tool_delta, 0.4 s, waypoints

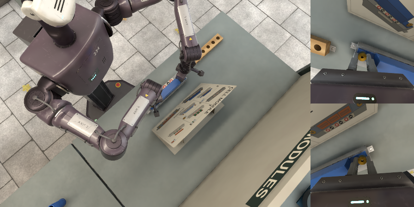R -21 1086 273, 0 100 0, -92 0 -39, 23. L 156 1086 440, 0 100 0, -51 0 -86, 23. Base. Camera 1976, 0 97 25, 100 0 0

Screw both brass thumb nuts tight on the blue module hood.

R501500499500500595477 L501499500500500596477 B500500500
